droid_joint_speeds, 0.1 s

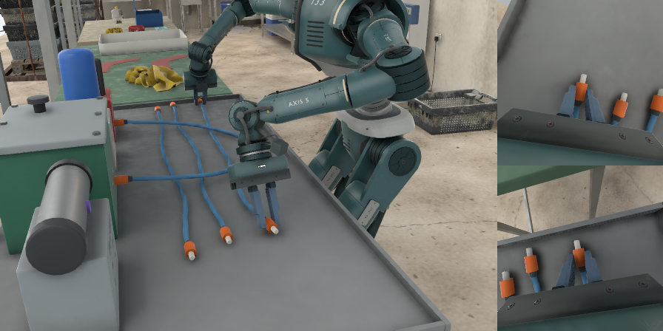R joints 96 69 -123 113 -117 84 -40, 382 -427 21, -1 -45 -90, -100 -1 1, 18. L joints 60 77 -78 102 58 -90 127, 383 510 24, -7 44 -90, 99 15 0, 18. Torso joints 380. Base. Camera 609 1395 518, -20 -90 -38, -97 23 -4

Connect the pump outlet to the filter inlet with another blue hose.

[0.18, 0.03, 0.14, 0.16, 0.16, 0.29, -0.03, 0.99, 0.27, -0.01, 0.25, 0.32, 0.19, -0.59, 0.06, 1.00, 0.000, 0.000, 0.000, 0.00]
